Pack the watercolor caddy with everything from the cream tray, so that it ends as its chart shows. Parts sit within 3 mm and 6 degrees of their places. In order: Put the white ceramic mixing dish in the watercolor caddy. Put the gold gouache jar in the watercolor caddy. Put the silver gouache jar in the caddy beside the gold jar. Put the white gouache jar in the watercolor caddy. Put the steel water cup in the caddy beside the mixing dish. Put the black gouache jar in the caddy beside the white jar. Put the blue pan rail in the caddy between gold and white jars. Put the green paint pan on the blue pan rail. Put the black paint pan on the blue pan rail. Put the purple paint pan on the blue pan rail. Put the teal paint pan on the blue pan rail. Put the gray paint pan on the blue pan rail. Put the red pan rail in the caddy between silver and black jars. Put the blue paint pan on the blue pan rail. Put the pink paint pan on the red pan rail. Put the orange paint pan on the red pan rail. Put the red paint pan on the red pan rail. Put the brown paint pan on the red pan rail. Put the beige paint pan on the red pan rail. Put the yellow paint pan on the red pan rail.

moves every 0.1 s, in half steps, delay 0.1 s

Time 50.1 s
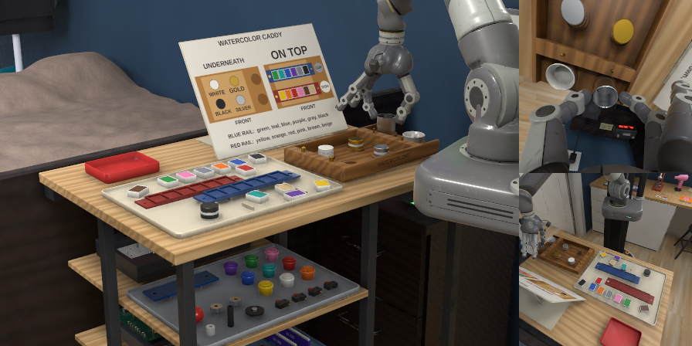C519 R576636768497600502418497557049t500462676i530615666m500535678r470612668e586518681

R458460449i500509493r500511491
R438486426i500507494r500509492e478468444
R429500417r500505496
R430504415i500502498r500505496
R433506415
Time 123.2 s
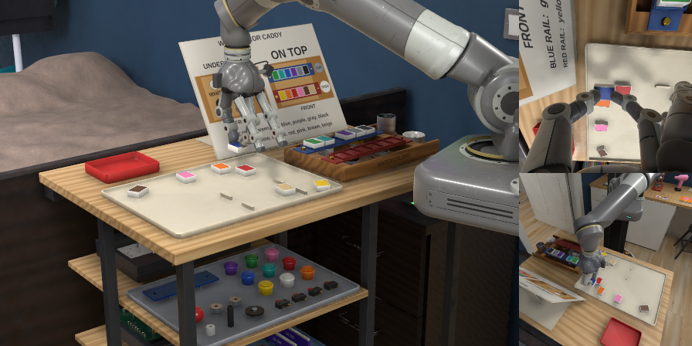C519 R489635723499600500563501422016t500480676i530618663m500519678r470614665e529537636

R600480535i500496503r500499501
R604492535
R604498535
R604498535501498498500
R604498535
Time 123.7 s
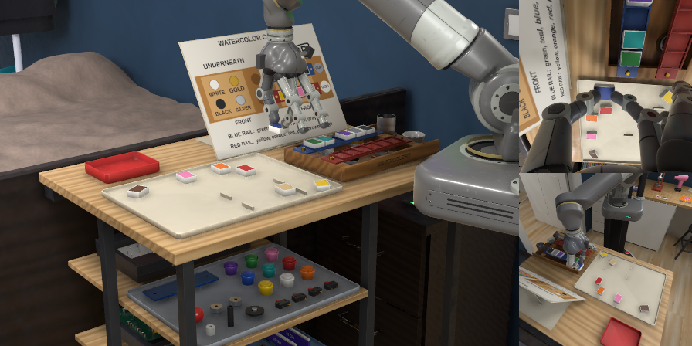C519 R516631732499600500563501423016t500480676i530614665m500519678r470613666e538528641

R603500532
R599508532498500499500
R589520529
R554528519
R521530507
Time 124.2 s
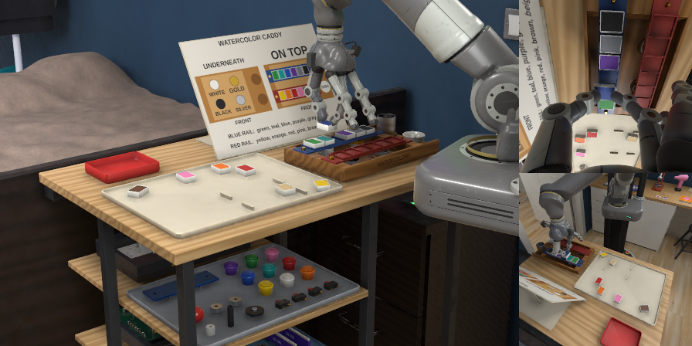C519 R543634740500600500564500423016t500480676i530614666m500519678r470613666e543525650

R504518500
hold
R500500500
hold
hold
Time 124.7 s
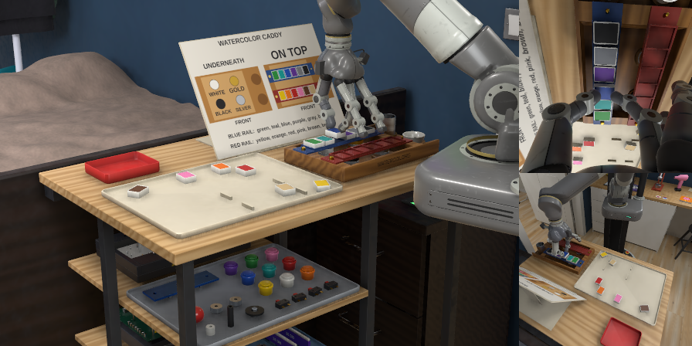C519 R544637741500600500564500423016t500480676i530614666m500519678r470613666e543527651

hold
R500498500
R498498499
hold
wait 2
R500504500500498500500
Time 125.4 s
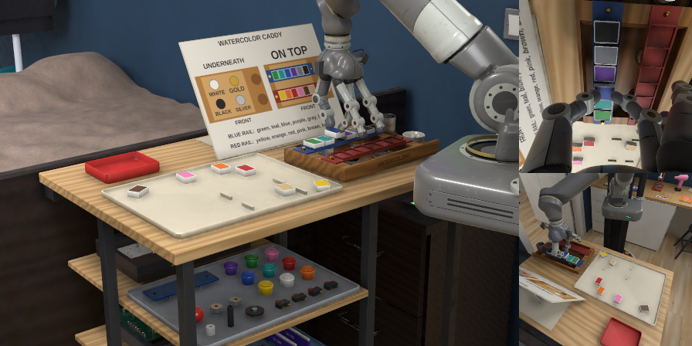C519 R544637740500600500564500423016t500480676i530614666m500519678r470613666e543526651

R500508500
R500510500
R500510500
R500508500
R500508500
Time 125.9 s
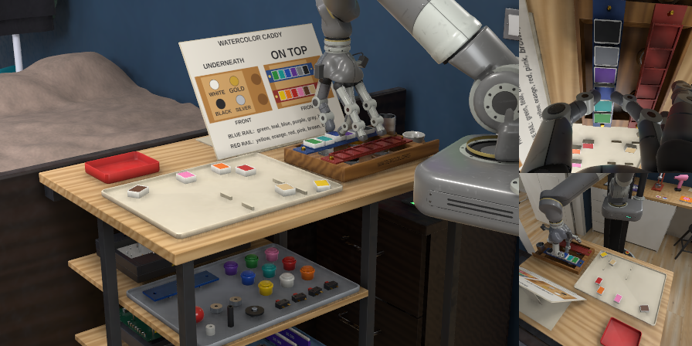C519 R544639741500600500565500424016t500480676i530614666m500519678r470613666e542527651

R500506500
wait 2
Rt500502499i500499501
R500498500t500499499i500502498m500499499r500503498
R500496500t500494499i500507494m500504499r500508494
R500492500t500491500i500510491m500508500r500511492
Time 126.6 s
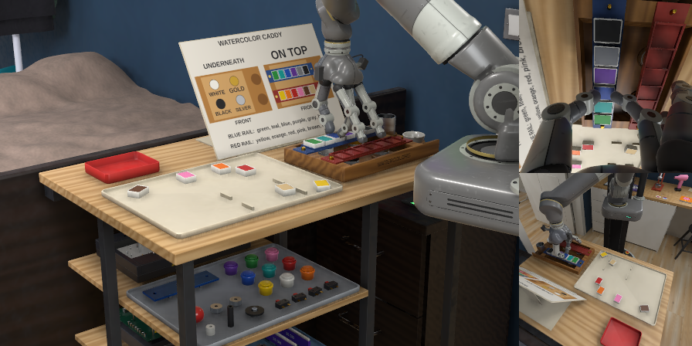C519 R544640741500600500564500424016t500479676i530614665m500519678r470614665e542528652

R500482500i500509493m500509500r500509493
R495472497500496500500
R469464485500484500500
R442464472500470500500m500501500
R418482461500460500500
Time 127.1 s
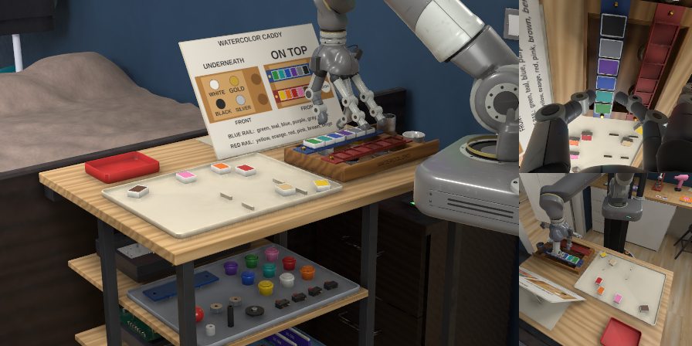C519 R539633739500600500571500429033t500471676i530625657m500528678r470625657e543525649

R405504456499454497500
R400514453499450497500
R400516453498450499500
R402514454498452499500
R402516454500452500500
